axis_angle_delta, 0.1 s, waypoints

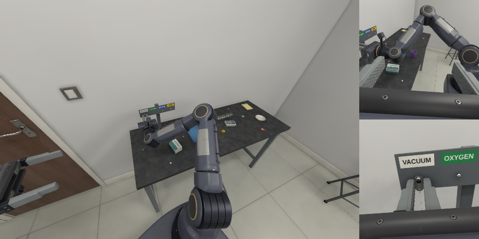R 665 -281 269, 95 -31 0, -31 -95 -1, 14. L 393 110 452, -12 -98 -15, -99 11 5, 110. Base. Camera 38 -55 780, 58 -49 -65, -64 -77 0

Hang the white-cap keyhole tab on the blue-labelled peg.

right position: 0.0 0.0 0.5; rotation: -0.81 0.58 0.03 0.5; gripper: 0.0
left position: -0.1 0.0 0.0; rotation: -0.08 -1.00 0.03 0.1
